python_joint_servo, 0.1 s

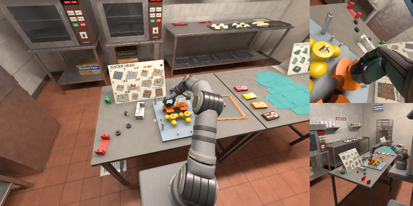R joints 28 52 14 67 26 71 -111, 548 -68 94, 0 0 -100, 14 99 0, 25, tips 12 19 104, 18 56 105, 4 56 104. Torso joints 591. Base. Head -12 47. Camera 18 141 713, 67 -14 -73, -20 -98 0
arm.servo_j([0.490, 0.913, 0.250, 1.162, 0.461, 1.243, -1.942])
arm.gripper.move(0.025)
arm.move_thumb(0.012, 0.019, 0.104)
arm.move_index(0.018, 0.056, 0.105)
arm.move_middle(0.004, 0.056, 0.104)
torso.move(0.591)
base.move(0.000, 0.000, 0.000)
head.move(-0.202, 0.819)

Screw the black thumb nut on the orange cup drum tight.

arm.servo_j([0.505, 0.657, 0.210, 1.604, 0.708, 0.732, -1.645])
arm.gripper.move(0.010)
arm.move_thumb(0.014, 0.029, 0.102)
arm.move_index(0.017, 0.051, 0.104)
arm.move_middle(0.004, 0.054, 0.104)
